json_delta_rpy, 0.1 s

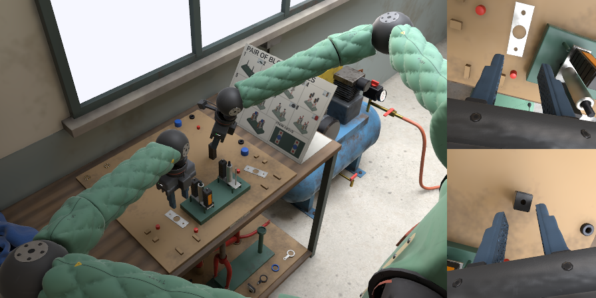R 858 -246 100, 32 0 -95, 45 -88 15, 33. L 752 26 110, 0 0 -100, 2 -100 0, 40. Camera 86 550 1050, 51 -55 -66, -74 -67 -1

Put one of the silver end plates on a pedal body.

{"right": {"position": {"x": 2.8, "y": -1.1, "z": 2.1}, "rotation": {"roll": -1.2, "pitch": 2.6, "yaw": 7.5}}, "left": {"position": {"x": 3.9, "y": 1.6, "z": -14.8}}}
